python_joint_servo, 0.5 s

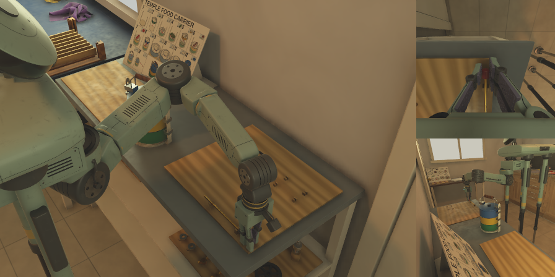R joints -21 104 94 120 79 80 -7, 553 -263 812, 0 0 -100, -100 0 0, 14. Torso joints 613. Base. Camera 36 -776 1742, 46 63 -63, 80 -59 0
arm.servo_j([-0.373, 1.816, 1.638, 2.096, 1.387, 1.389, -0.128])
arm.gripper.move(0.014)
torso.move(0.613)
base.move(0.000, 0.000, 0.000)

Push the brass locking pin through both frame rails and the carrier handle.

arm.servo_j([-0.422, 1.866, 1.546, 2.087, 1.298, 1.444, -0.090])
arm.gripper.move(0.000)
